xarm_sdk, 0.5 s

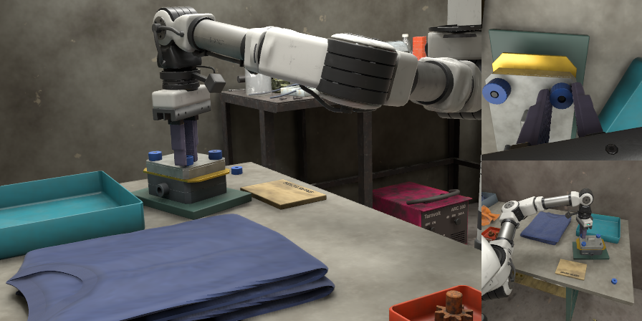R 736 -20 101, 1 -1 -100, 54 84 0, 24. Base. Camera 696 1056 328, -5 -97 -22, -100 6 -6
arm.set_servo_cartesian([735.7, -19.6, 100.7, -179.8, 0.7, 147.0])
arm.set_gripper_position(183)
base.move(0.0, 0.0, 0.0)

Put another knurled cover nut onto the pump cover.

arm.set_servo_cartesian([735.3, -18.6, 99.8, -179.8, 0.7, 146.9])
arm.set_gripper_position(260)
base.move(-0.1, 0.2, 0.0)
